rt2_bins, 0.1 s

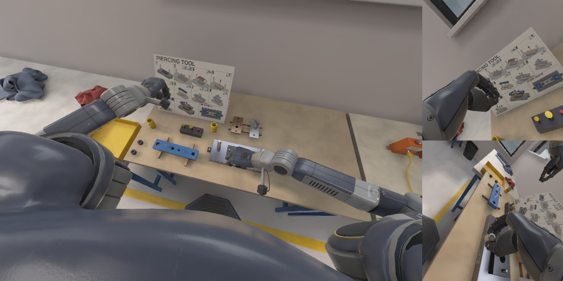R 316 -37 79, 11 8 -99, 15 98 10, 16, tips 15 32 125, 23 62 125, 6 64 126, -10 43 56, -22 42 51. L 472 308 254, 34 2 -94, -94 -5 -34, 0, tips 15 -41 124, 24 -50 125, 6 -50 125, -10 -41 61, -22 -40 55. Base. Head 14 62. Camera 95 16 692, 45 11 -88, 24 -97 0

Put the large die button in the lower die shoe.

0 136 125 133 129 131 111 251 128 128 128 128 128 128 128 128 128 128 128 128 128 128 128 128 128 128 128 128 128 255 128 128 128 128 128 128 128 128 128 128 128 128 128 128 128 128 128 128 128 128
